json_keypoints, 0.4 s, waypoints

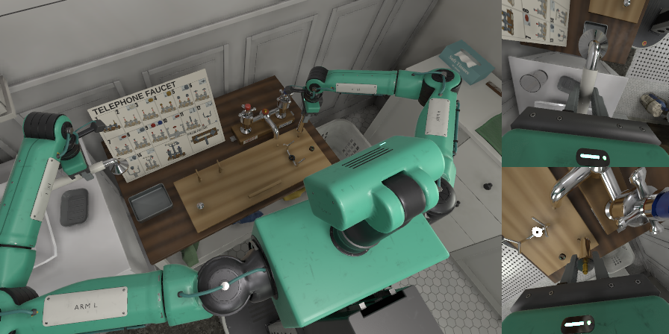R 601 -286 131, 0 0 -100, 95 -30 0, 28. L 506 498 343, 0 0 -100, -99 -13 0, 23. Base. Camera -6 270 1141, 41 -23 -88, -38 -92 7
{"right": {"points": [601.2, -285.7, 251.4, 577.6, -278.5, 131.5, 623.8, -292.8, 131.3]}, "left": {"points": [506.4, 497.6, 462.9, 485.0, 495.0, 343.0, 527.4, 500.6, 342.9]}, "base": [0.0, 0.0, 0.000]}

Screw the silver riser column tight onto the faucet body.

{"right": {"points": [624.5, -258.5, 299.0, 612.9, -260.9, 179.1, 632.9, -255.4, 178.8]}, "left": {"points": [505.8, 497.7, 464.0, 495.7, 496.4, 344.0, 515.6, 499.0, 344.0]}}
